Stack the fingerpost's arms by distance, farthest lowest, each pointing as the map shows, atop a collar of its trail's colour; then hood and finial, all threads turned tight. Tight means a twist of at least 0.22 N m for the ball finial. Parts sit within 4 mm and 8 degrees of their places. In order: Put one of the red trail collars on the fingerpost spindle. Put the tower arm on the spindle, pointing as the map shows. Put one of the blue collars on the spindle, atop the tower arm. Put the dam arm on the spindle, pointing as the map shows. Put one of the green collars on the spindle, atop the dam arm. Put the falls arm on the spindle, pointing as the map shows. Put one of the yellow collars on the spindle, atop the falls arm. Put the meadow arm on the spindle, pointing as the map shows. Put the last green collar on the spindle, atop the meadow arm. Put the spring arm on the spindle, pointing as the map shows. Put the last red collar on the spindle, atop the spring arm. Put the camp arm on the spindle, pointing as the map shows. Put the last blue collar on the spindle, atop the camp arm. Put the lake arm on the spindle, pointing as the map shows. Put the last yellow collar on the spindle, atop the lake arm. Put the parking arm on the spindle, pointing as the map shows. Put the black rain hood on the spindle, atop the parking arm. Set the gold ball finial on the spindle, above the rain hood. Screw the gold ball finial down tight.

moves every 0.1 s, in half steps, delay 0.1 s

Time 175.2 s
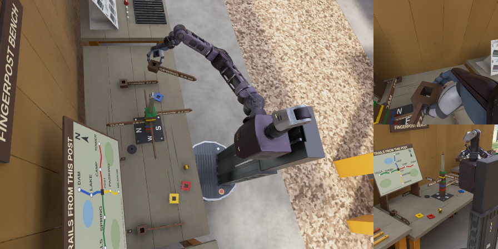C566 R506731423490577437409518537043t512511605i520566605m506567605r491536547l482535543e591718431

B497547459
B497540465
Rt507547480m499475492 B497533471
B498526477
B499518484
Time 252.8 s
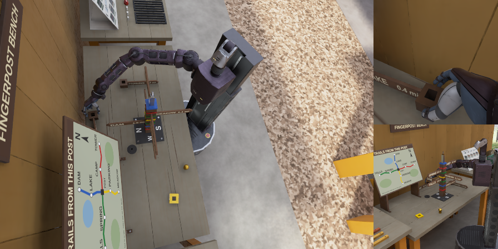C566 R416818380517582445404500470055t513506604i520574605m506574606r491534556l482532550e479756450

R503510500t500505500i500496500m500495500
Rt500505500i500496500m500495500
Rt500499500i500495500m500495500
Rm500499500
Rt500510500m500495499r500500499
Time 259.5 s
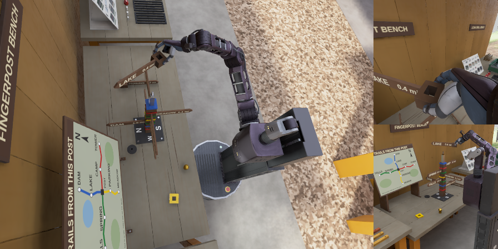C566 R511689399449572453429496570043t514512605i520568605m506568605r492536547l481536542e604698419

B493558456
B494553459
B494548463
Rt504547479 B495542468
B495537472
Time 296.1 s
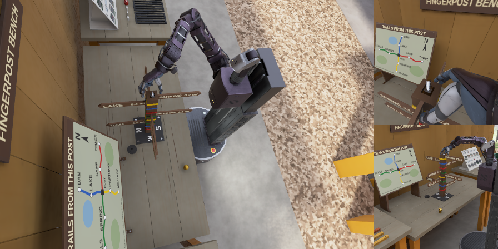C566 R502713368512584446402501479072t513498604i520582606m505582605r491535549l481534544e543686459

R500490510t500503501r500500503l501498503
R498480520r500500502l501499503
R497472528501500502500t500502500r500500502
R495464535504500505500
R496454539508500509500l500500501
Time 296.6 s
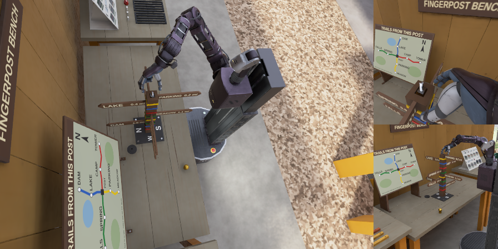C566 R501710372512584447402501479065t513500605i520578606m505577606r491534554l482533549e543687462

R494444546513500513500t500510500i500490500m501488500l500500501e524484514
R492432553518498519500t500511500e530478512
R489434553520498522500t500511500i500490500m500488500
R488448543518500522500t500510500i500490500
R490466532513500516500t500509500i500495500m500494500
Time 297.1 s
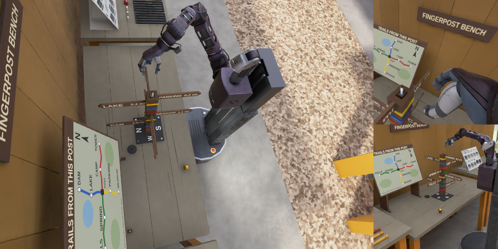C566 R499696385501590457403491478044t513511605i520568606m506566606r491534555l482533550e549683466

R494480518509500511500t500502500i500494500m500495500
R496488508505500506500t500503500i500496500
Rt500505499i500494499m500497499
Rt501519495i499489497m500492497r500500498l500500498
Rt500501500i500500499m500499500r500500501l501500500
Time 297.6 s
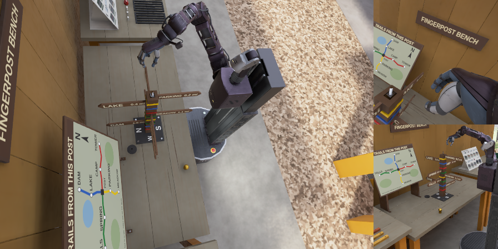C566 R496690390493593463404484477026t513520604i520558605m505559605r491534555l482533550e551682467

Rm500502501r500500501
Ri501505501l500500501
B499504500
B498512500
B496521500
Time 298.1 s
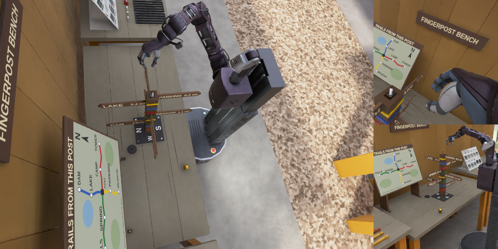C566 R496691390493593463404484477026t513520605i520558605m505559606r491534556l482533550e551682466

B494528500
B492536500
B491544500
B489550500
B488555500
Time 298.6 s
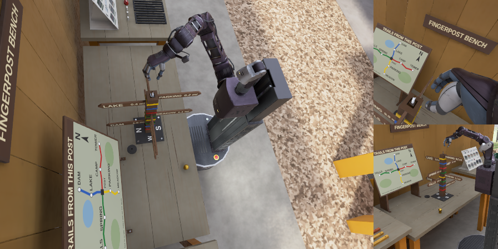C566 R504690372493593463404484477026t513520605i520558605m505559606r491534556l482533550e557682451

B487561500
B487565500
B486568500
B486570500
B485570500
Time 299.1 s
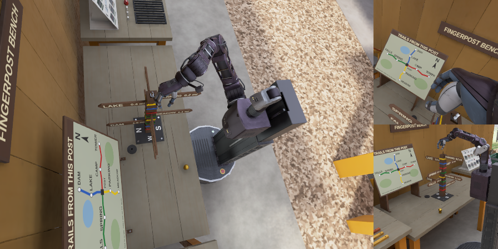C566 R517690340493593463404484477026t513520605i520558605m505559606r491534556l482533550e570682420

B485571500
B485570500
B486569500
B486564500
R500500503 B487561500
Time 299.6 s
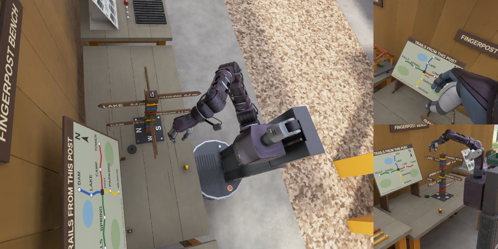C566 R532690305493593463404484477026t513520605i520558605m505559606r491534556l482533550e585682385

B488557500
B490551500
B491545500
B492537500
B493530500
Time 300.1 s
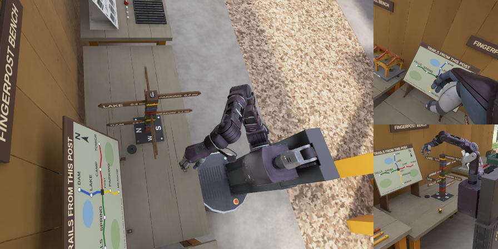C566 R543690279493593463404484477026t513520605i520558605m505559606r491534556l482533550e596682359

B495521500
B497513500
hold
hold
hold
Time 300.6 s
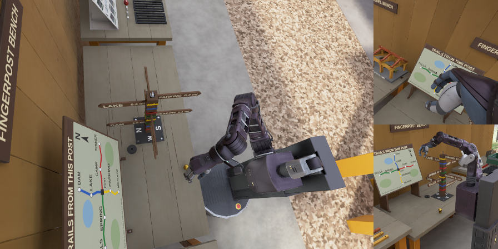C566 R546690272493593463404484477026t513520605i520558605m505559606r491534556l482533550e600682349

hold
hold
hold
hold
hold
R499510498501500502500
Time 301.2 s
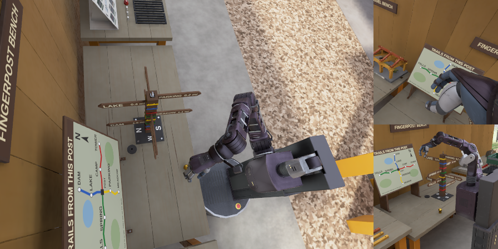C566 R546690273493593463404484477026t513520605i520558605m505559606r491534556l482533550e600682349

R494522499503500503500
R487542500505502506500
R480560501508504509500
R474582500510504512500
R471594503510504515500e489518514
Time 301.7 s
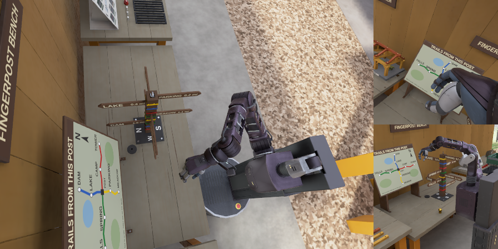C566 R542701273488594467405480478027t513520605i520558605m505559606r491534556l482533550e599684351

R467602504511504517500e488518510
R467604504511504517500e481518502
R467606504513506516500e473524496
R467604504513506516500e470528491
R465606505511506517500e466534487
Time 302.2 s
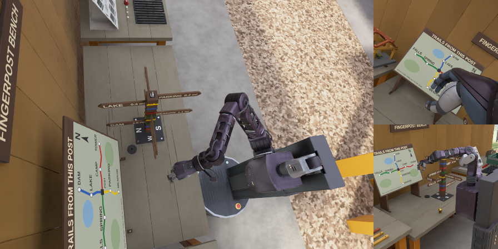C566 R533727275473594477407469480027t513520605i520558605m505559606r491534556l482533550e594689352

R465606505511506517500e462540485
R467604506511508517500e458548483
R468602505509508518500e455556480
R468604505509508518500
R467604506508506516500e452584485
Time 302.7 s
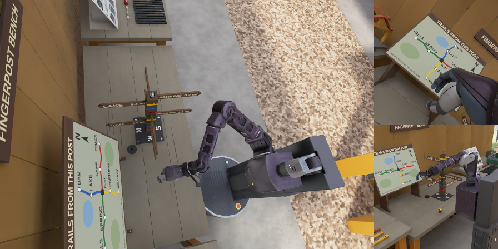C566 R523754277459590488412457482027t513520605i520558605m505559606r491534556l482533550e584700348

R466606509508508516500e456590484
R466606509509508518500
R466604509509508518500
R466602512508508516500
R464600522508508516500e483602488
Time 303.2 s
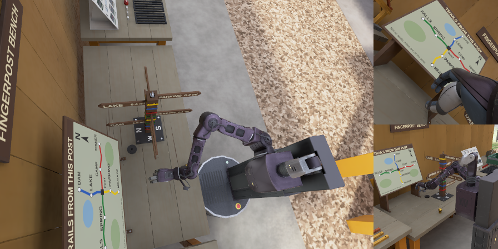C566 R514782280445584498418446484027t513520605i520558605m505559606r491534556l482533550e574722342

R460596530507506518500
R456586544505506516500
R450576553504506512500e508590516
R447560568505504509500
R444546584503504507500
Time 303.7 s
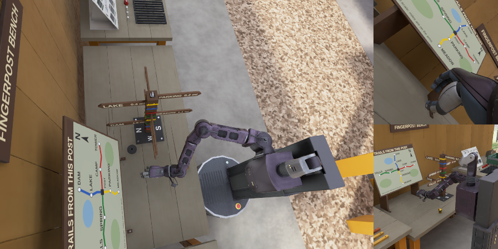C566 R501804290436576505424437485027t513520605i520558605m505559606r491534556l482533550e572746342

R444526589
R443514592500500503500e511512530
R446508593e510506525
R448508588e509512518
R455508578e509516511
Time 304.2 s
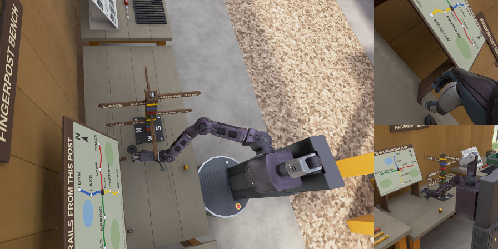C566 R486811314433574506426435485027t513520605i520558605m505559606r491534556l482533550e575753349

R462504564e505518503
R474502547e502516499
R481502534
R488502520
R493500511
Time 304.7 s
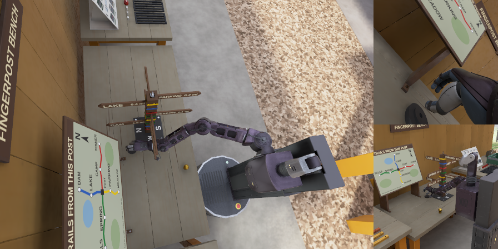C566 R478812327434574506426435485027t513520605i520558605m505559606r491534556l482533550e576757350

R498496504
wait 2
R502498499
hold
R502502499
R502508499
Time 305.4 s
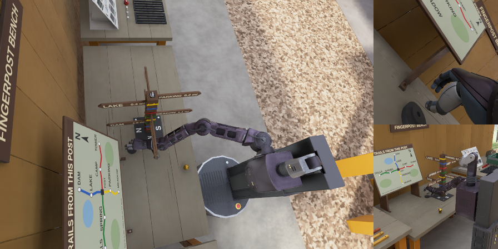C566 R477812329433574506426435485027t513520605i520558605m505559606r491534556l482533550e576758349

R502516499
R502522499
R502522499
R502516499
R503508495
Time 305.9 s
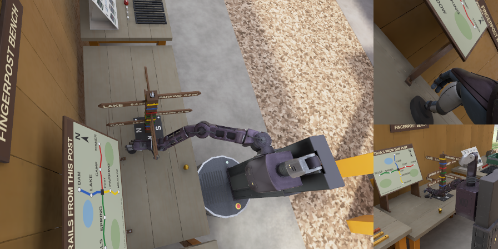C566 R477817329433574506426435485026t513520605i520558605m505559606r491534556l482533550e577762347

R505504491
R510502481
R513502469
R517500458t502496501
R521500444e494490489
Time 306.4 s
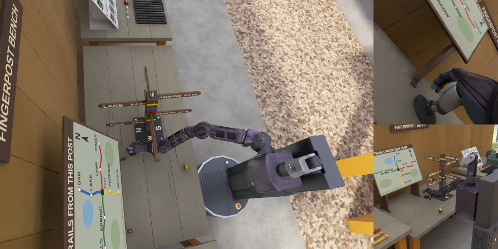C566 R479818324433574507426435485023t511523604i520558605m505559606r491534556l482533550e577763346

R524500437t503495501e493488485
R525500433t503494501e493492482
R527500432e495496481
R530500429t504494501e495496478
R529500428t504493501
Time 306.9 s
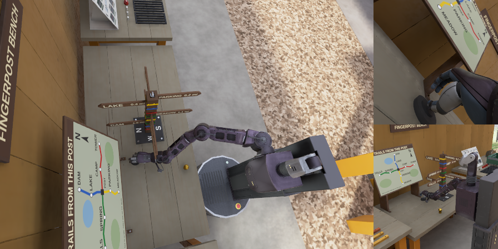C566 R485818309433574507426435485024t511522604i520558605m505559606r491534556l482533550e575761343

R527502429t504493500
R527502432t504493500
R529502430
R527502429t504493501e497504464
R527502432e496502460
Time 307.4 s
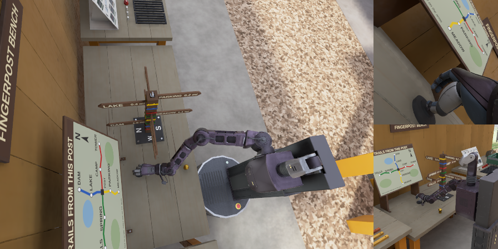C566 R491818294433574507426435485026t512520604i520558605m505559606r491534556l482533550e574762336

R525502436e498504463
R521502444e499506464
R517504455
R512504470
R509500482
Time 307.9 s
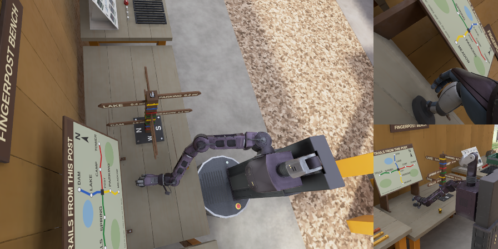C566 R496818279433574507426435485026t513520604i520558605m505559606r491534556l482533550e574762327

R503492495t503494502
R500484500
R501476502
R502474499t499500500
R502478499t497504499
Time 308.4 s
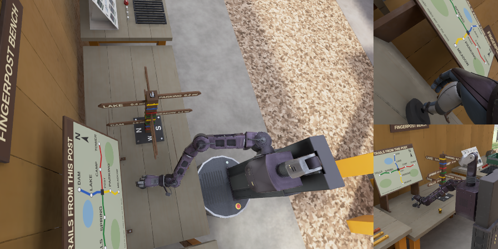C566 R497814278433574506426435485032t516514606i520558605m505559606r491534556l482533550e573761327

R502486499t497505499
Rt498504499
hold
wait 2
R502498499499500498500t500494500i500507501m500506500
R502498499499500493500t500482500i500519501m500518500
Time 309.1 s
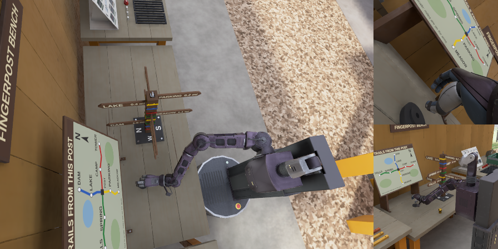C566 R497812278433574506426435485027t513519605i520558605m505559606r491534556l482533550e573759328

R503496500499502486500t500479500i500521500m500521500
R504494499496502480500e494476502
R504494499493504472500
R503494497492506468500
R504494499491506464500
